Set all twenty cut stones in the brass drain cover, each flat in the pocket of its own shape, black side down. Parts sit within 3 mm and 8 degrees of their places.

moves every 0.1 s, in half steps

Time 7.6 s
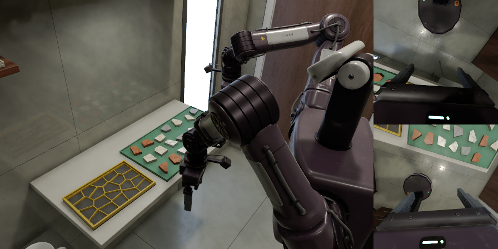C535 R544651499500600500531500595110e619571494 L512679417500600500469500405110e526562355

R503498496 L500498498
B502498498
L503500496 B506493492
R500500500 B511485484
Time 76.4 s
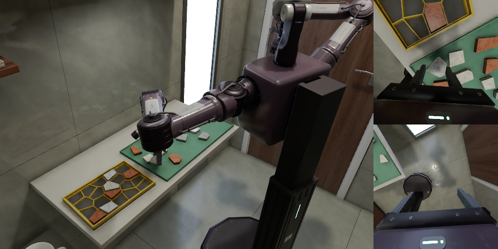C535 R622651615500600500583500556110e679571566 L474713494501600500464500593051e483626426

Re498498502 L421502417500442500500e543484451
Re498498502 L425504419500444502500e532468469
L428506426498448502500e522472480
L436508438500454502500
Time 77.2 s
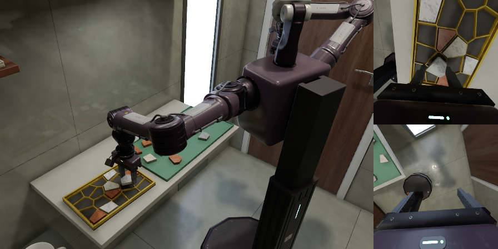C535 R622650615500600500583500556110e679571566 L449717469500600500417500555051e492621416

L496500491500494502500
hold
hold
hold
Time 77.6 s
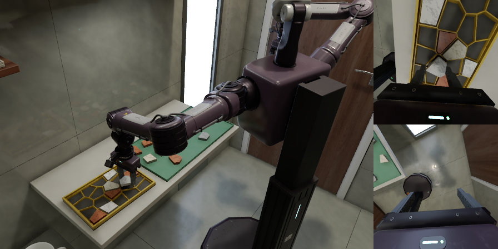C535 R622651615500600500583500556110e679571566 L449717468500600500416500554051e492621416

L502498500
hold
L504498503
hold
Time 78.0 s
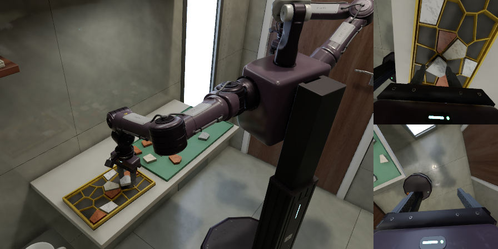C535 R622651615500600500583500556110e679571566 L449717469500600500416500554051e492621416

hold
hold
L502508498
L502520498
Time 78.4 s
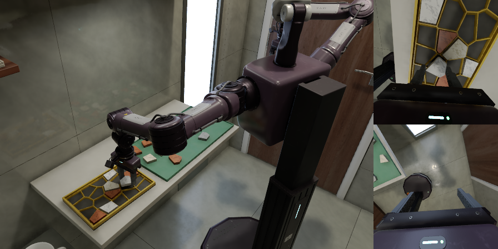C535 R622651615500600500583500556110e679571566 L449718469500600500416500554051e492621416

L502522498
L502516498
L502508500
L502504500500502500510
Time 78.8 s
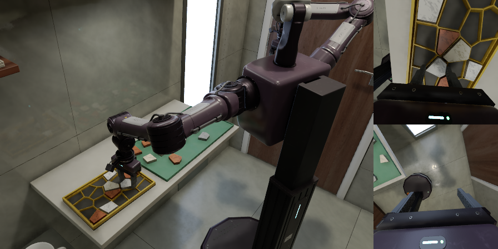C535 R622650615500600500583500556110e679571566 L449722469500600500416500554051e491621417

L502500498500502500509
L502498498500500500500
hold
hold
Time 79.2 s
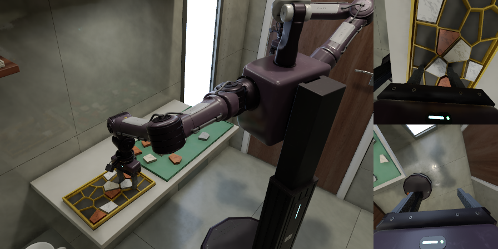C535 R622651615500600500583500556110e679571566 L449722469500600500416500554060e491621417

hold
hold
hold
L502486500
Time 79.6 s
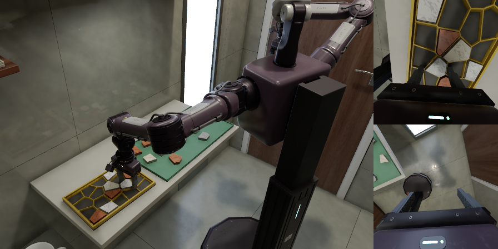C535 R622651615500600500583500556110e679571566 L449722469500600500416500554060e491621417

L504472501
L510470510500504500500
L516474521500510500500
L528480538500518500500
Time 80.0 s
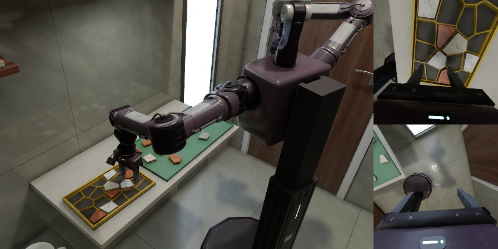C535 R622650615500600500583500556110e679571566 L451716472500600500419500559060e492621416

L537486553500524500500
L548490570500530500500
L557494581500536500500
L561496588500540500500
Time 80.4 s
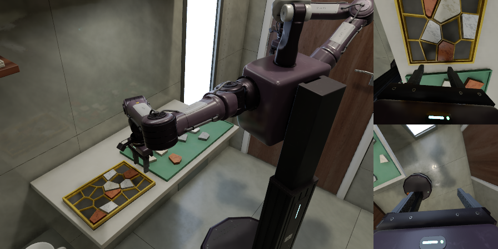C535 R622651615500600500583500556110e679571566 L462714488500600500436500577060e486622422

L565498591500542500500
L566498595500542500500
L566498595500542500500
L567498593500542500500e449516592
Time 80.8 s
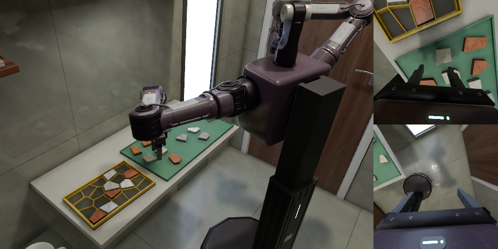C535 R622651615500600500583500556110e679571566 L476714509500600500464500593060e475625437

L567500593500542500500e453510603
L566500595502542498500e462508609
L566500595500542498500e469500616
L565502589500540500500e479484626
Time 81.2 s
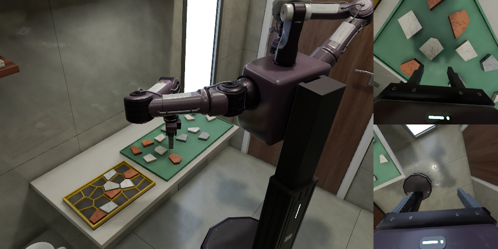C535 R622650615500600500583500556110e679571566 L491715530500600500495500600060e467627461

L560504584502538500500e490470622
Re497500504 L550506572502534500500e503466610
L542506560500528500500e508478591
L531506544500520500500e509490565
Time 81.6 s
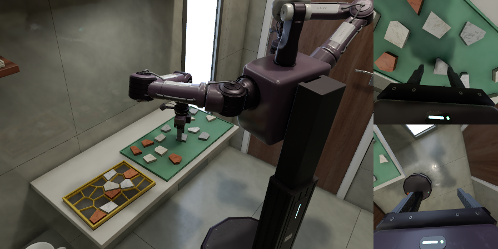C535 R623651616500600500583500557110e679571566 L501716546500600499519501598060e467621485

L523504531502514500500
L511504516502508500500
L505502505500504498500
L502500500
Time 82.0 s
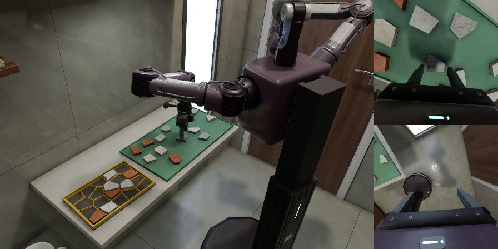C535 R623651615500600500583500556110e679571565 L504717549500600500525500597060e468621491

hold
hold
hold
hold
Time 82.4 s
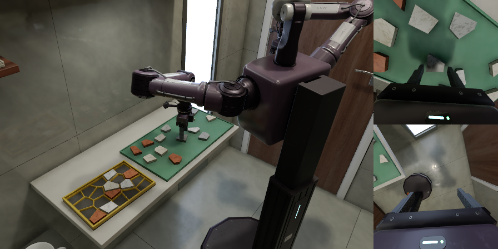C535 R623651615500600500583500556110e679571566 L504717549500600500525500597060e468621491

hold
L499500496
hold
hold
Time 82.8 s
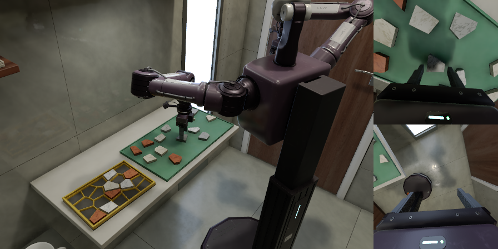C535 R623651615500600500583500556110e679571566 L504717549500600500525500597060e468621491

hold
L500510498
L501518496
L501518496
